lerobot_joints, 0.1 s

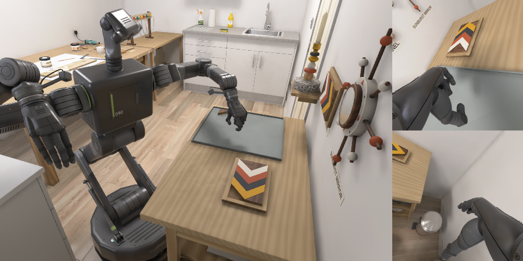R joints 126 88 -72 132 -84 97 -136, 332 -340 259, 0 0 -100, 100 0 0, 96, tips 15 -12 123, 21 106 124, 4 106 125, -13 107 122, -28 104 102. L joints 127 99 -118 125 81 -56 11, 394 379 62, 0 -1 -100, -95 32 -1, 30, tips 16 -16 107, 16 -78 107, 6 -43 74, -10 -40 66, -21 -39 60. Torso joints 210. Base. Camera 964 -464 663, -59 61 -53, 71 71 2
{"right_j1.pos": 126.0, "right_j2.pos": 88.1, "right_j3.pos": -72.5, "right_j4.pos": 131.9, "right_j5.pos": -83.8, "right_j6.pos": 97.2, "right_j7.pos": -135.8, "right_grip.pos": 100, "right_thumb_x.pos": 15.0, "right_thumb_y.pos": -12.0, "right_thumb_z.pos": 123.1, "right_index_x.pos": 21.1, "right_index_y.pos": 105.6, "right_index_z.pos": 124.2, "right_middle_x.pos": 4.0, "right_middle_y.pos": 106.3, "right_middle_z.pos": 125.3, "right_ring_x.pos": -12.5, "right_ring_y.pos": 106.7, "right_ring_z.pos": 121.6, "right_little_x.pos": -28.1, "right_little_y.pos": 104.4, "right_little_z.pos": 102.2, "left_j1.pos": 126.5, "left_j2.pos": 98.7, "left_j3.pos": -118.2, "left_j4.pos": 125.2, "left_j5.pos": 80.9, "left_j6.pos": -56.3, "left_j7.pos": 10.8, "left_grip.pos": 31, "left_thumb_x.pos": 15.7, "left_thumb_y.pos": -15.8, "left_thumb_z.pos": 106.9, "left_index_x.pos": 16.1, "left_index_y.pos": -77.6, "left_index_z.pos": 107.2, "left_middle_x.pos": 6.5, "left_middle_y.pos": -43.2, "left_middle_z.pos": 73.9, "left_ring_x.pos": -9.6, "left_ring_y.pos": -40.4, "left_ring_z.pos": 65.9, "left_little_x.pos": -21.5, "left_little_y.pos": -39.4, "left_little_z.pos": 59.8, "t1.pos": 210.5, "forward.pos": 0.0, "left.pos": 0.0, "turn_left.pos": 0.0}

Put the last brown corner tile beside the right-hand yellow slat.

{"right_j1.pos": 126.0, "right_j2.pos": 88.1, "right_j3.pos": -72.5, "right_j4.pos": 132.0, "right_j5.pos": -83.9, "right_j6.pos": 97.2, "right_j7.pos": -135.8, "right_grip.pos": 100, "right_thumb_x.pos": 14.9, "right_thumb_y.pos": -12.0, "right_thumb_z.pos": 123.1, "right_index_x.pos": 21.1, "right_index_y.pos": 105.6, "right_index_z.pos": 124.3, "right_middle_x.pos": 3.9, "right_middle_y.pos": 106.3, "right_middle_z.pos": 125.3, "right_ring_x.pos": -12.6, "right_ring_y.pos": 106.7, "right_ring_z.pos": 121.6, "right_little_x.pos": -28.2, "right_little_y.pos": 104.3, "right_little_z.pos": 102.2, "left_j1.pos": 125.5, "left_j2.pos": 112.3, "left_j3.pos": -112.2, "left_j4.pos": 126.2, "left_j5.pos": 86.7, "left_j6.pos": -62.8, "left_j7.pos": -3.9, "left_grip.pos": 31, "left_thumb_x.pos": 15.6, "left_thumb_y.pos": -15.5, "left_thumb_z.pos": 106.8, "left_index_x.pos": 15.7, "left_index_y.pos": -77.6, "left_index_z.pos": 107.0, "left_middle_x.pos": 6.5, "left_middle_y.pos": -43.4, "left_middle_z.pos": 73.6, "left_ring_x.pos": -9.6, "left_ring_y.pos": -40.4, "left_ring_z.pos": 65.9, "left_little_x.pos": -21.8, "left_little_y.pos": -39.6, "left_little_z.pos": 59.3, "t1.pos": 210.5, "forward.pos": -0.1, "left.pos": -0.2, "turn_left.pos": 0.0}
